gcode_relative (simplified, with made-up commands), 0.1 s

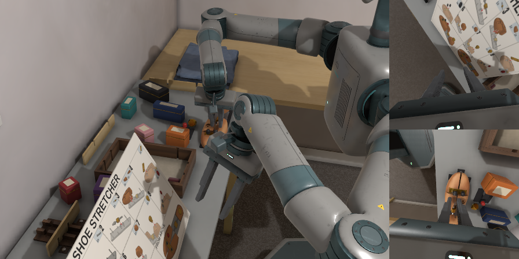R 450 -214 79, -10 -39 -92, 97 -25 0, 17. L 502 313 191, 30 5 -95, 75 -63 20, 60. Base. Camera 582 1069 905, -4 -83 -55, -100 3 2

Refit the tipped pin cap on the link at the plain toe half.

T1 G91 G1 X-0.1 Y0.0 Z-2.1
